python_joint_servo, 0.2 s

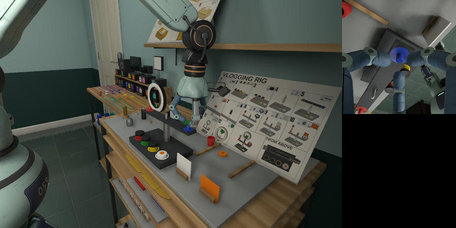R joints 4 28 94 3 53 154, 503 -32 966, -4 3 -100, -94 -33 3, 26, tips 0 -21 132, 18 10 133, -18 10 132. Torso joints 279. Base. Camera 281 -512 1195, 30 89 -35, 95 -32 1
arm.servo_j([0.077, 0.486, 1.641, 0.051, 0.923, 2.694])
arm.gripper.move(0.026)
arm.move_thumb(0.000, -0.021, 0.132)
arm.move_index(0.018, 0.010, 0.133)
arm.move_middle(-0.018, 0.010, 0.132)
torso.move(0.279)
base.move(0.000, 0.000, 0.000)

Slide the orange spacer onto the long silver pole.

arm.servo_j([0.080, 0.493, 1.534, 0.035, 1.019, 2.598])
arm.gripper.move(0.034)
arm.move_thumb(0.000, -0.025, 0.132)
arm.move_index(0.022, 0.013, 0.133)
arm.move_middle(-0.021, 0.013, 0.132)
